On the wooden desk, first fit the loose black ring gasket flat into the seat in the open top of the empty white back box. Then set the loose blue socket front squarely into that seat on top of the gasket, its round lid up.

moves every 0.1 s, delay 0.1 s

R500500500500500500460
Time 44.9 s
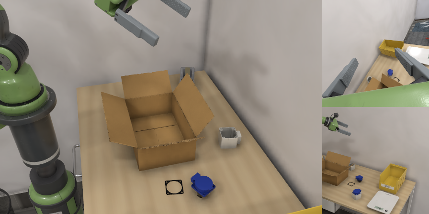C538 R508557394579541455445516418104

R500506498499499502460
R501515495498498505460
R502530491497497509460
R503543487496495514460
R504554484496493517460
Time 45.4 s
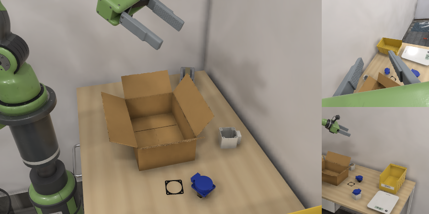C538 R509567391576548456447507416054

R504559482498492519471
R503562482500492520500
R503562482501492520500
R503563483502491519500
R503563483503491519500
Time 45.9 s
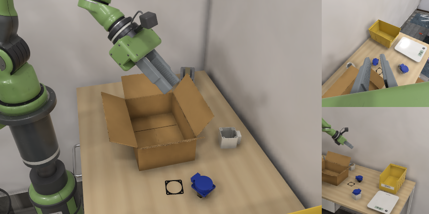C538 R511595383563569465459492409025

R502563483505491519500
R502562483506491518500
R502562483506490517500
R503563483507489516500
R503562483507488515500
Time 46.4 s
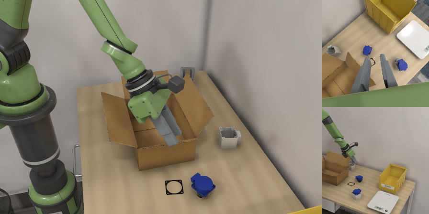C538 R512625375545587481477490403025

R502561483506488515500
R502561485505487515500
R502562488505487514500
R501558495505487513500
R501550504504488511500
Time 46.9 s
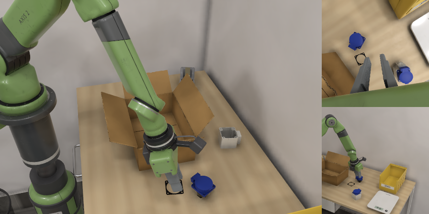C538 R513653369525597497499497400025

R500537509503490508500
R500523510502493504500
R500511506
R501504503500499501500
hold
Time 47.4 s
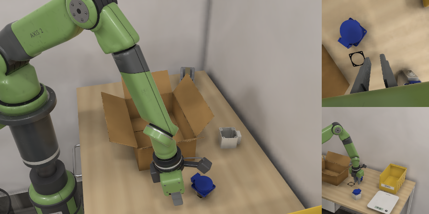C538 R513664372517598502510500400025

hold
hold
R501505504500501499505
R502511508
R503516511
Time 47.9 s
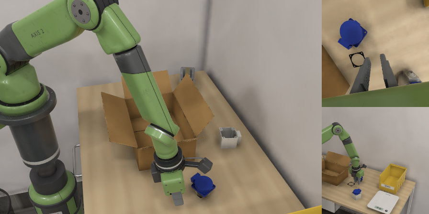C538 R514666373518598502509500400030

R504517512
R503514513
R500511514
R499508510
R499507505
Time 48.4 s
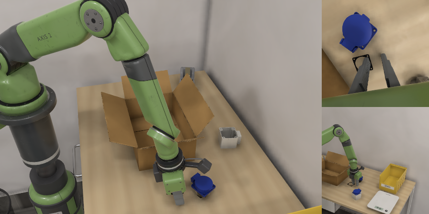C538 R514672379518598502509500400030

R500505501
R500504500500500500492
R500504500
R500505500500500500490
R501505500500500500490
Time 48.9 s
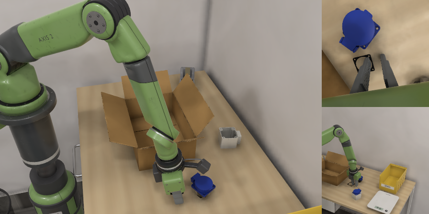C538 R514673379518598501509500400020

R501504500500500500493
hold
hold
R500503500500500500494
R500503500500500500494
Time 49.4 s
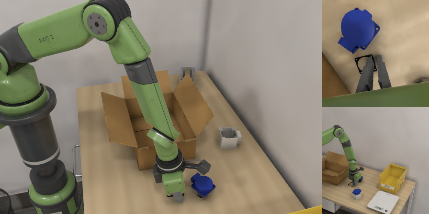C538 R514674379518598501509500400005

R500502500500500500495
hold
hold
hold
hold
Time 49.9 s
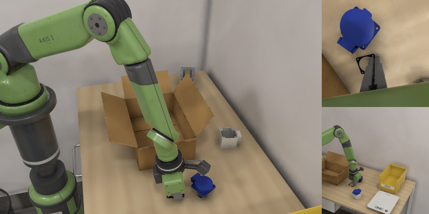C538 R514674379518598501509500400002

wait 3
R499495492500501500500
R499487483500502499500
R499472472499504496500
R500462469498503495500
R505455481498498495500
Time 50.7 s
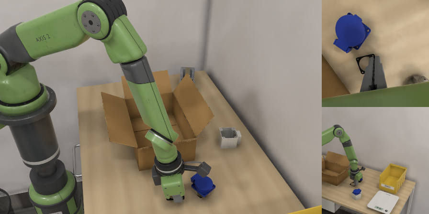C538 R514670374519598501506500400002

R511457498498491496500
R518468515500485498500
R523481523501481499500
R525491526502479501500
R525496527501479501500
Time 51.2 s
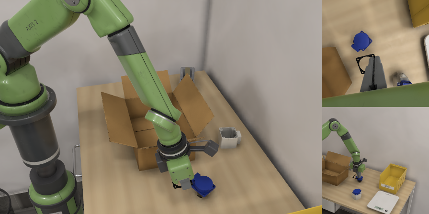C538 R521653374524597504524498403002

R524498527501479501500
R524500526501479500500
R524500526501478500500
R524500526501478501500
R523500526501479501500
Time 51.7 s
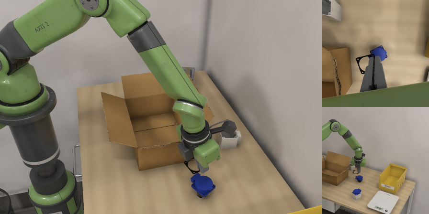C538 R532652387520597513556500417002

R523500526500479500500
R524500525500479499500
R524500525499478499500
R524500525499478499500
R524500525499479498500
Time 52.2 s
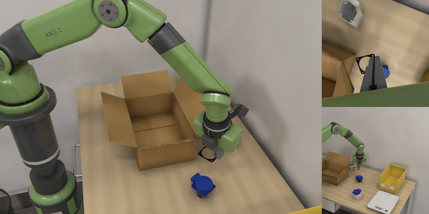C538 R543652399514597518581499441002

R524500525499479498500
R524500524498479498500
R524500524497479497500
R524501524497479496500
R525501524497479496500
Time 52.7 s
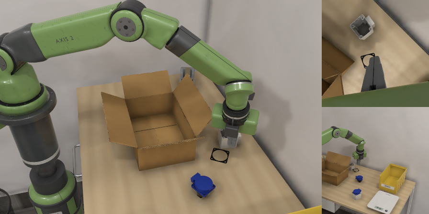C538 R554652410511598519596495472000

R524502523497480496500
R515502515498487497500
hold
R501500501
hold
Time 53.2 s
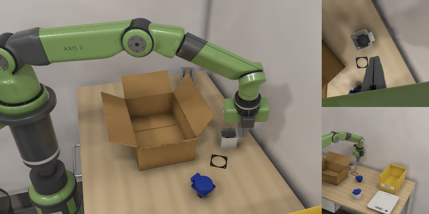C538 R561653418510598519599490494000

hold
R496508496502504502513
R491517491505507503500
R485529486508512505500
R483535485509513506500
R481539490507511505500
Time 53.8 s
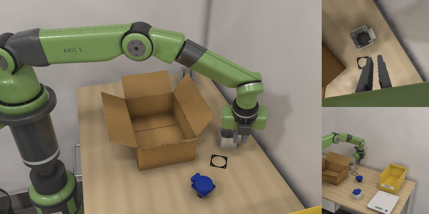C538 R558660414509597524599495483013

R482538496
R487529501501502501500
R494519500
R499509500
R500504500
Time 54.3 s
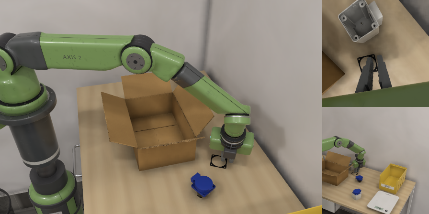C538 R552673413507596528597500476013

R500503500
R500503500500500500494
R500503500500500500494
R500503500500500500494
R500502500500500500493
hold
